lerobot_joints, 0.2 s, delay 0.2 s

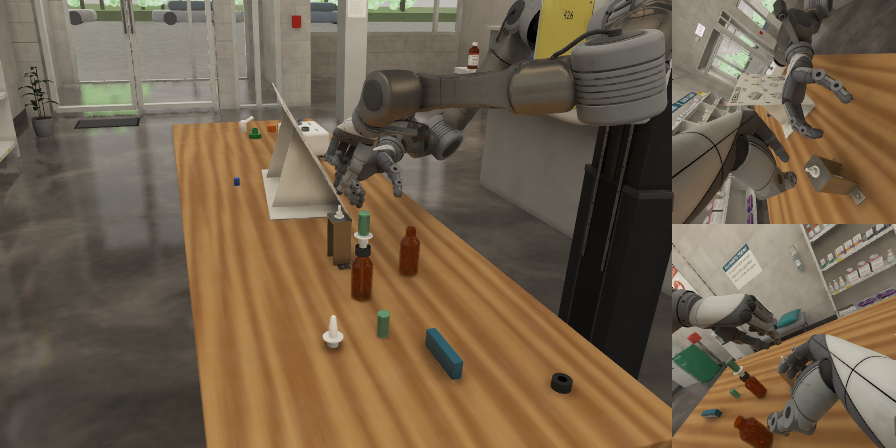R joints 24 21 -37 102 -136 38 -115, 533 128 129, -9 91 -41, 100 8 -5, 61, tips 12 12 134, 25 89 135, 6 89 135, -11 91 131. L joints 58 68 -68 119 77 -35 -27, 621 176 165, 35 -4 -94, -8 99 -7, 7, tips 16 -33 134, 17 -67 135, 6 -47 81, -11 -44 71. Torso joints 761. Base. Camera 751 1196 500, -11 -92 -38, -99 12 1
{"right_j1.pos": 24.4, "right_j2.pos": 20.7, "right_j3.pos": -37.0, "right_j4.pos": 101.6, "right_j5.pos": -135.6, "right_j6.pos": 37.8, "right_j7.pos": -115.3, "right_grip.pos": 59, "right_thumb_x.pos": 12.3, "right_thumb_y.pos": 12.2, "right_thumb_z.pos": 134.0, "right_index_x.pos": 24.5, "right_index_y.pos": 89.4, "right_index_z.pos": 135.4, "right_middle_x.pos": 6.4, "right_middle_y.pos": 89.5, "right_middle_z.pos": 135.3, "right_ring_x.pos": -11.2, "right_ring_y.pos": 90.7, "right_ring_z.pos": 131.3, "left_j1.pos": 57.9, "left_j2.pos": 67.7, "left_j3.pos": -68.4, "left_j4.pos": 119.2, "left_j5.pos": 76.5, "left_j6.pos": -35.4, "left_j7.pos": -26.9, "left_grip.pos": 7, "left_thumb_x.pos": 15.8, "left_thumb_y.pos": -33.5, "left_thumb_z.pos": 133.9, "left_index_x.pos": 16.9, "left_index_y.pos": -67.1, "left_index_z.pos": 135.3, "left_middle_x.pos": 6.5, "left_middle_y.pos": -47.0, "left_middle_z.pos": 80.7, "left_ring_x.pos": -10.8, "left_ring_y.pos": -43.7, "left_ring_z.pos": 71.5, "t1.pos": 760.7, "forward.pos": 0.0, "left.pos": 0.0, "turn_left.pos": 0.0}

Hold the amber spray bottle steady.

{"right_j1.pos": 26.2, "right_j2.pos": 17.9, "right_j3.pos": -44.1, "right_j4.pos": 95.6, "right_j5.pos": -135.2, "right_j6.pos": 33.1, "right_j7.pos": -122.2, "right_grip.pos": 59, "right_thumb_x.pos": 12.1, "right_thumb_y.pos": 11.9, "right_thumb_z.pos": 133.9, "right_index_x.pos": 24.6, "right_index_y.pos": 89.9, "right_index_z.pos": 135.4, "right_middle_x.pos": 6.4, "right_middle_y.pos": 89.6, "right_middle_z.pos": 135.3, "right_ring_x.pos": -11.3, "right_ring_y.pos": 90.5, "right_ring_z.pos": 131.3, "left_j1.pos": 57.9, "left_j2.pos": 67.6, "left_j3.pos": -68.4, "left_j4.pos": 119.2, "left_j5.pos": 76.3, "left_j6.pos": -35.5, "left_j7.pos": -26.7, "left_grip.pos": 7, "left_thumb_x.pos": 15.9, "left_thumb_y.pos": -33.4, "left_thumb_z.pos": 134.5, "left_index_x.pos": 16.7, "left_index_y.pos": -67.8, "left_index_z.pos": 135.4, "left_middle_x.pos": 6.4, "left_middle_y.pos": -46.8, "left_middle_z.pos": 80.7, "left_ring_x.pos": -10.8, "left_ring_y.pos": -43.9, "left_ring_z.pos": 71.2, "t1.pos": 760.7, "forward.pos": 0.2, "left.pos": 0.0, "turn_left.pos": 0.0}
